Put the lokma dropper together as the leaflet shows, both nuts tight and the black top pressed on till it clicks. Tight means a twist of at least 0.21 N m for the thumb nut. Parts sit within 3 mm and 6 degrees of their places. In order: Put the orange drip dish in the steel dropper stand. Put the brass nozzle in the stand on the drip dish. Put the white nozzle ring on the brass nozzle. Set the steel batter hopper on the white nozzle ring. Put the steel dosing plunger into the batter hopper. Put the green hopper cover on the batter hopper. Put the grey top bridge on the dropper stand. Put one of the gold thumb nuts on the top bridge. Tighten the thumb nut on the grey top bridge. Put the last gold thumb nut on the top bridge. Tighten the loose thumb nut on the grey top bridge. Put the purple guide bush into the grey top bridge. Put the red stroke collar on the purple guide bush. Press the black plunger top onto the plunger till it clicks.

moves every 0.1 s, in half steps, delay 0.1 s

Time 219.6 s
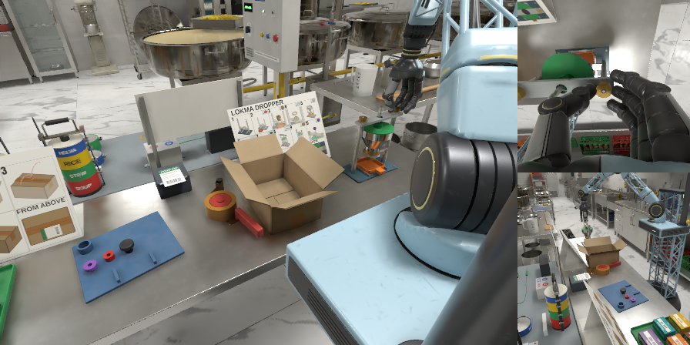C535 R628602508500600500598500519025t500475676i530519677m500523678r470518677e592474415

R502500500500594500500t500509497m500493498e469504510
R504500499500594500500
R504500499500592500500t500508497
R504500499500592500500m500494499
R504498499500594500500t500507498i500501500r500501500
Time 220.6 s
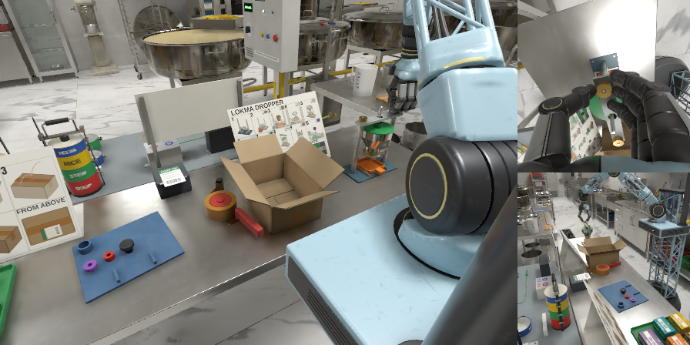C535 R628602508500600500510500400025t500475676i530519677m500523679r470518677e575478420

R503500497500564500500
R503500497500540500500
hold
Rt500506498
hold
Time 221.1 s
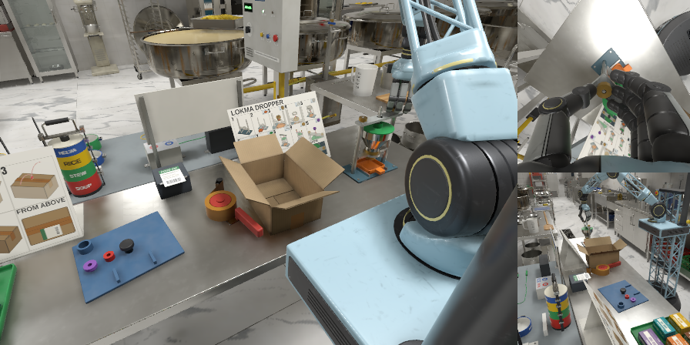C535 R628602508500600501469501405026t500475676i530519677m500524679r470518677e570480423

Rm500494498
Rt500503499m500497499
Rt500499500m500500501
Ri500501500m500501500r500501500
Rt500499500
Rt500499500i500502500m500501499r500502500
Rt500499500i500503500m500502500r500503500
Rt500495500i500506500m500505500r500507500
Rt500492499i500508500r500509500
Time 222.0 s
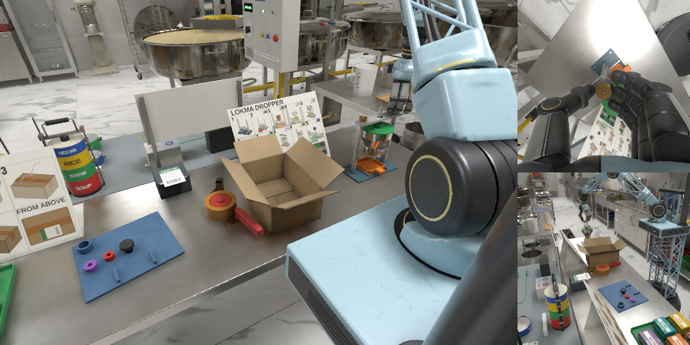C535 R628602508500600500469500405031t500472676i530522677m500527679r470521677e570480422

Rt500494499m500503499
Rt500498500i500505501r500505501
hold
Rt500501500
R500496500
R500490500
R500488500500488500500
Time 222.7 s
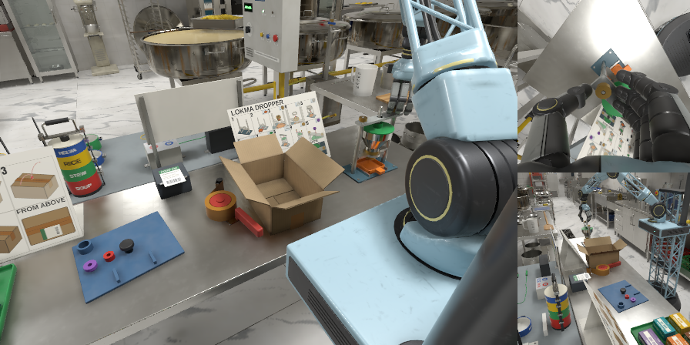C535 R628602508500600500470500405039t500468676i530529678m500530678r470529678e570479422

R500492500500468500500
R500498500500442500500
R500500500500420500500
R500500500500408500500
R500500500500404500500
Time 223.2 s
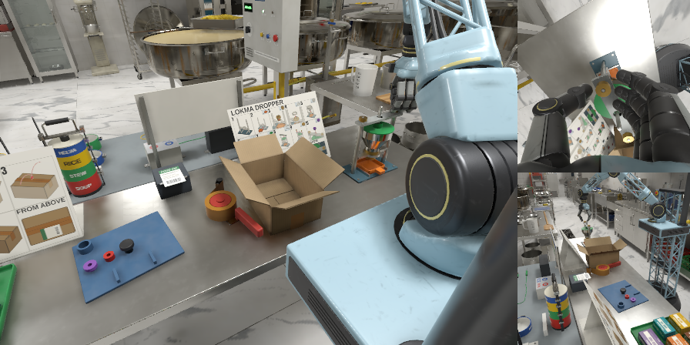C535 R628601508500600500518500402039t500468676i530529678m500530678r470529678e576477420

R500500500500404500500e542488486
R500498500500406500500
R500498500500406500500
R498500499500404500500
R500500498500404500500
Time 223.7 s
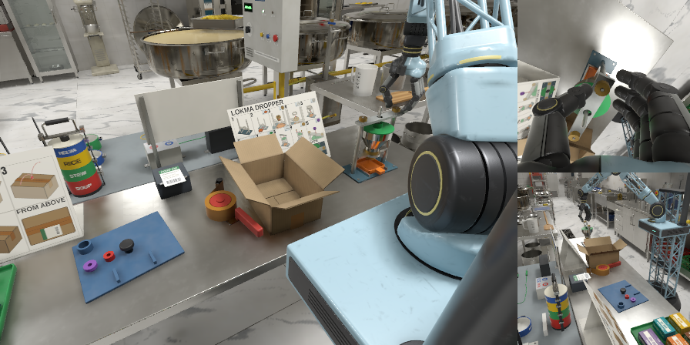C535 R628601508500600500588500452039t500468676i530529678m500530678r470529678e586474416

R502498500500404500500
R500498500500406500500
R500500500500406500500e542496488
R500500500500404500500
R502500500500404500500
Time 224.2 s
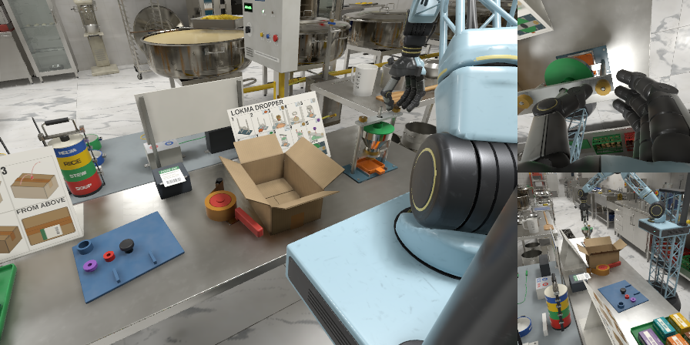C535 R628601508501600500592499539039t500468676i530529678m500530678r470529678e596473413

R498500500500406500500
R498500499498406500500
R500500498498404500500
R502500500500404500500
R500500500500404500500
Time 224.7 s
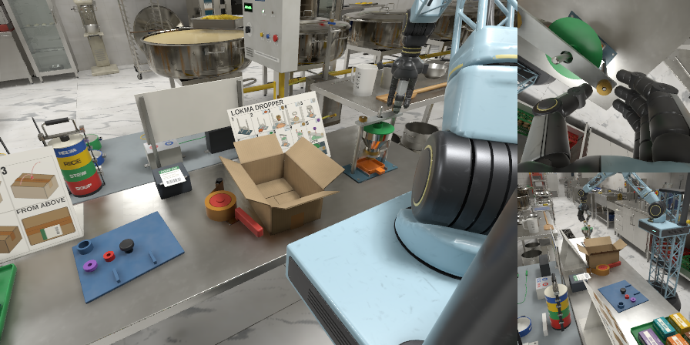C535 R628601508501600500527500596039t500468676i530529678m500530678r470529678e605474410

R500500500500406500500e542508488
R500500500500406500500
R502500500500404500500
R498500500498404500500
R498500500498406500500
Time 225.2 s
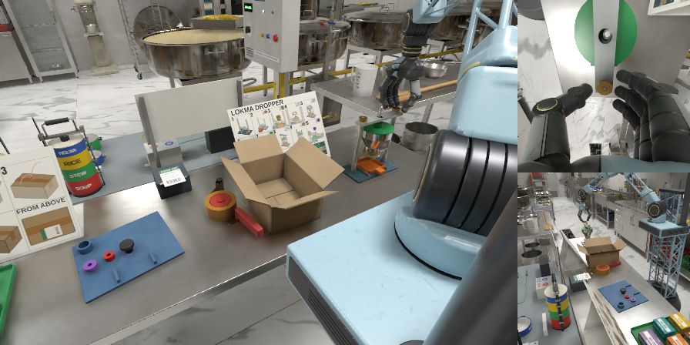C535 R628601508501600500442500581039t500468676i530529678m500530678r470529678e615476407

R500500500500406500500
R500498498500404500500
R500500498500404500500e545516489
R500502500500406500500
R502504500500406500500
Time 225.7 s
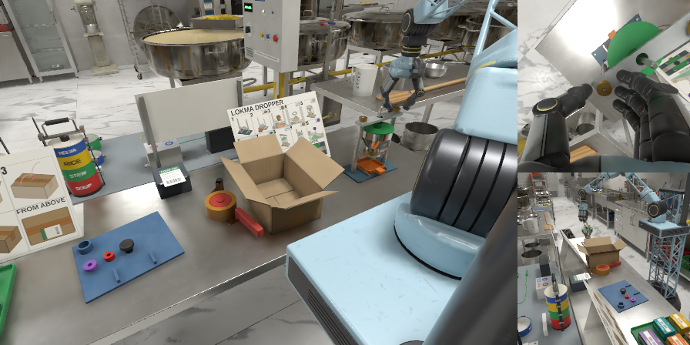C535 R628601508501600500400501506039t500468676i530529678m500530678r470529678e625480405

R498506500500410500500t500502500i500498500m500498500r500498500
R498508500500426500500m500499500
R502508500500448500500t500501500i500499500r500499500
R500504498500474500500t500503500i500497500m500497500r500497500
Rt500505500i500495500m500495500r500495500
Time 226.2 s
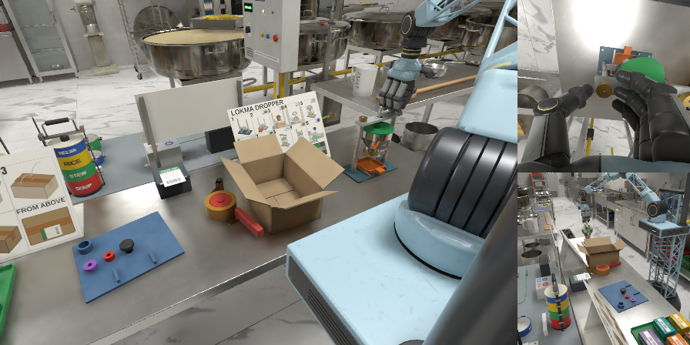C535 R628602508500600500418501443036t500469676i530528678m500529678r470528678e632483404

R498500500i500495500m500495500r500495500
Rt500505500i500495500m500495500r500495500
Rt500505500i500496500m500495500r500496500
Rt500502499i500499499m500499499r500499499
Rt500505498i500498499m500497499r500499499
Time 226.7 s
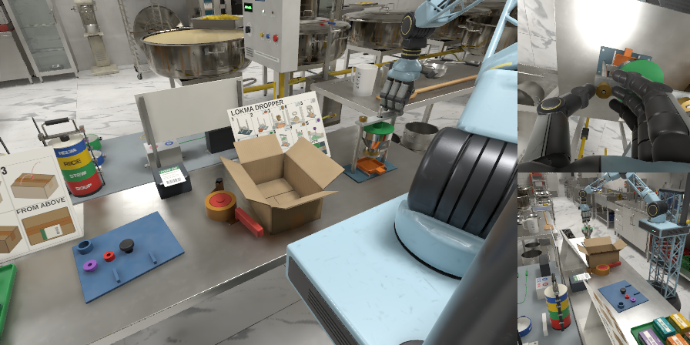C535 R628602508500600500418501442027t500474676i530521678m500524678r470521678e632483404

Rt500509497i500497499m500495498r500497499
Rt500508497
Rt500509497i500497499m500493498r500497499
Rr500498499
hold
Rr500499500
hold
R500500498500506500500
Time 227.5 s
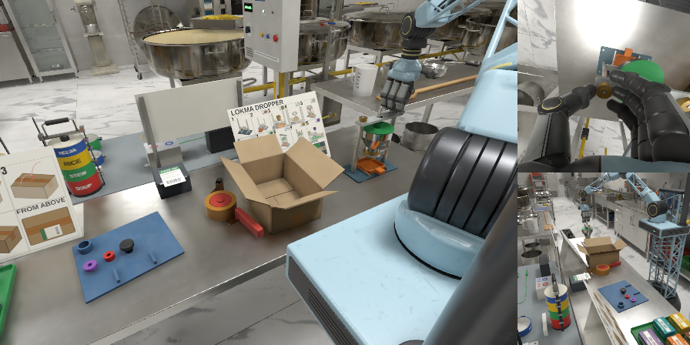C535 R628602508500600500418500442025t500476675i530517676m500524678r470517676e632483404

R500500498500526500500
R498498499500548500500
R498498499500570500500m500492498
R498498500500586500500t500508498e471486507
R498498500500592500500
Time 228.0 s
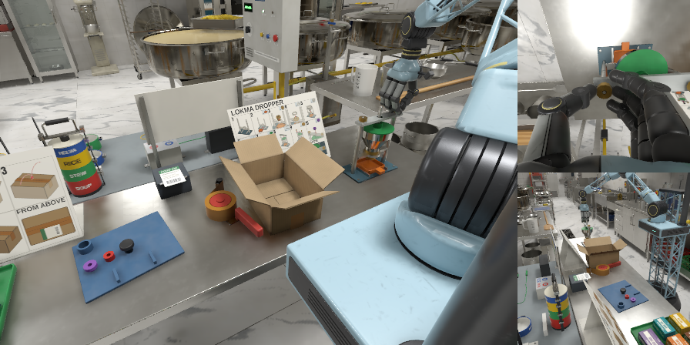C535 R628602508500600500402500480025t500476675i530517676m500524678r470517676e626481405

R500500500500592500500
R500500500500594500500
R500498500500594500500
R500498500500596500500
R500500502500596500500
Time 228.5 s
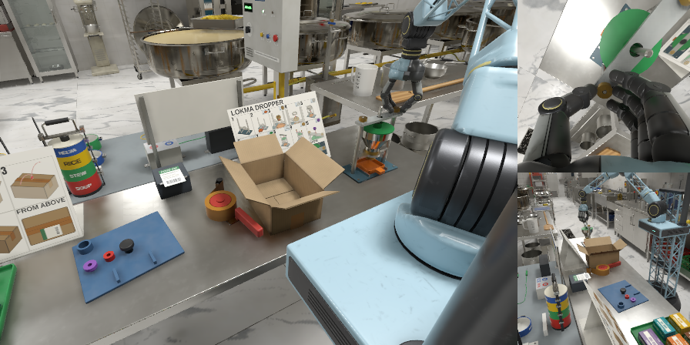C535 R628602508500600500417500555025t500477675i530517676m500525678r470517676e619477407

R500500502500596500500e466492511
R502498501500596498500
R502498501500596498500
R502500501500596500500
R502500501502596500500
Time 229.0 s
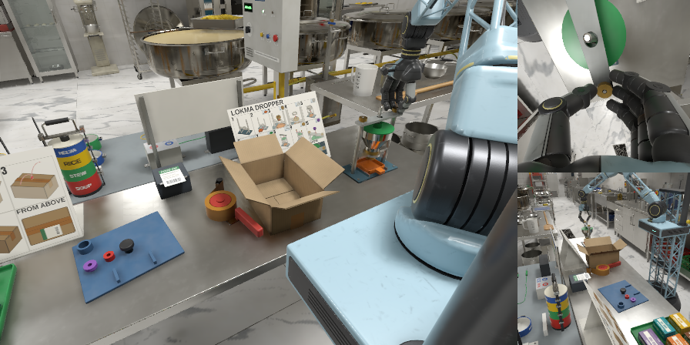C535 R628602508500600500500500600025t500476676i530517676m500525678r470517676e606475411

R502498501500596500500e467496508
R504498501500596500500
R506500501500596500500
R504498499500598498500
R504500499500598498500t500509497i500499500m500492498r500499500
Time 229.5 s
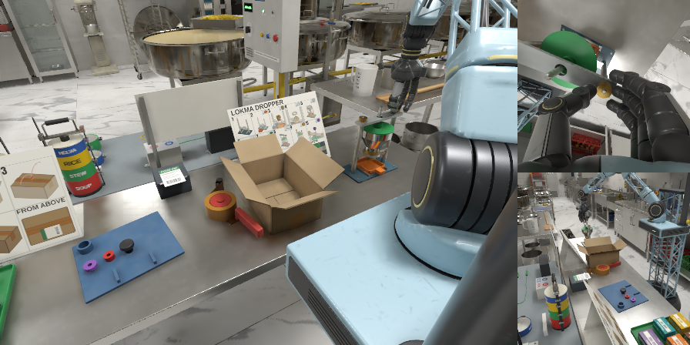C535 R628602508500600500578500562025t500476676i530517676m500524678r470517676e596474414

R506500499500596500500
R505498497500596500500e469502510
R505498497500596500500
R505500497500596498500
R503500497500596498500
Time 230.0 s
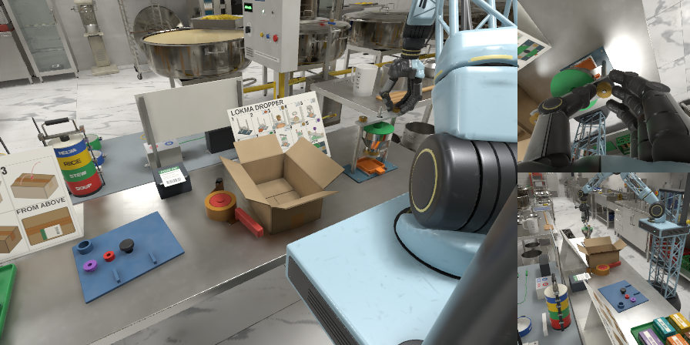C535 R628602508500600501597500477025t500476676i530516676m500524678r470516676e587475417

R503500497500596500500t500508497
R503500497500596500500r500501500
R503500495498596500500e470510512
R503498495498596500500
R503498497500596500500t500509497
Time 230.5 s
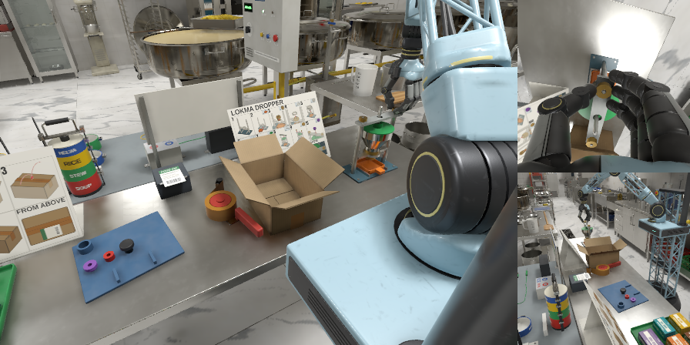C535 R628603508500600500542500409025t500475676i530516676m500523679r470516676e577477420

R503500497500596500500t500510497r500499500
R501500496500584500500
R501498498500566500500
R501498498500542498500t500509497
hold
